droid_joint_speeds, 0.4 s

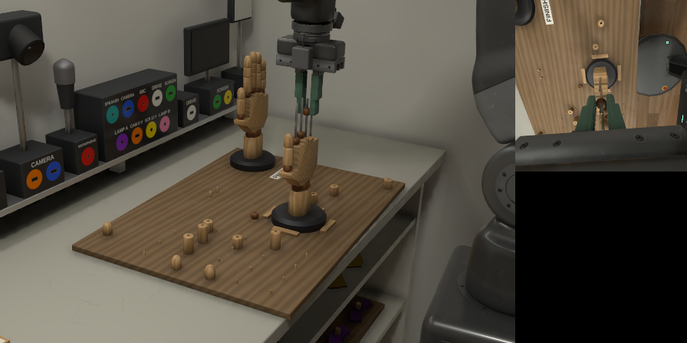R joints 15 24 91 0 65 -102, 460 -177 233, 0 0 -100, -100 6 0, 15. Torso joints 480. Base. Camera 55 940 585, 38 -85 -38, -91 -42 3

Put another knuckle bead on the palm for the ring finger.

[0.00, 0.14, 0.12, 0.00, -0.26, 0.00, 1.00, 0.000, 0.000, 0.000, 0.000]
